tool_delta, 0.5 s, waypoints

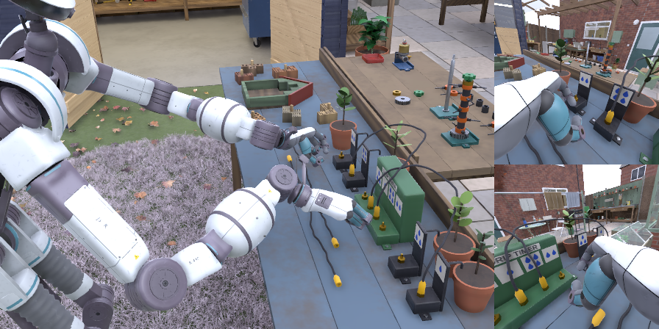R 277 873 1245, 62 72 30, 61 -21 -76, 14, tips 24 34 133, 26 83 135, 9 54 93. L 232 874 1626, 66 74 -12, -39 20 -90, 14, tips 24 -34 133, 26 -82 135, 9 -55 93. Base. Camera 954, -2 48 88, 100 4 0

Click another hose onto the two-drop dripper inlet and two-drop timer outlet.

R458539441512451453501t500500500i500500500m500500500 L460462443489453549501t500501500i501500500m500501500
